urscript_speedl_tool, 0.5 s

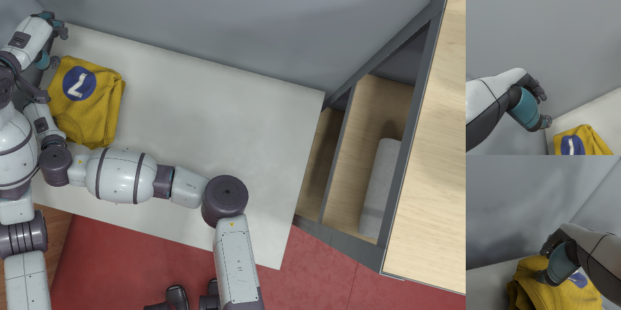R -549 1273 233, -16 91 39, -36 -42 84, 41, tips 22 27 154, 30 89 155, 6 89 154. L -417 1008 340, 4 99 16, -22 17 -96, 40, tips 22 -28 153, 30 -88 154, 6 -89 154. Base. Camera 2134, 0 100 8, 100 0 0

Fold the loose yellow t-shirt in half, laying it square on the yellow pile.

speedl(in_tool([-0.001, 0.007, -0.016, 0.00, 0.00, 0.00]), a=5) # right
rq_move(167) # right
set_thumb([0.001, -0.001, -0.002]) # right
set_index([0.000, 0.000, 0.000]) # right
set_middle([0.000, 0.000, 0.000]) # right
speedl(in_tool([0.000, 0.000, 0.000, 0.00, 0.00, 0.00]), a=5) # left
rq_move(168) # left
set_thumb([0.000, 0.000, 0.000]) # left
set_index([0.000, 0.000, 0.000]) # left
set_middle([0.000, 0.000, 0.000]) # left
set_base([0.000, 0.000, 0.000])
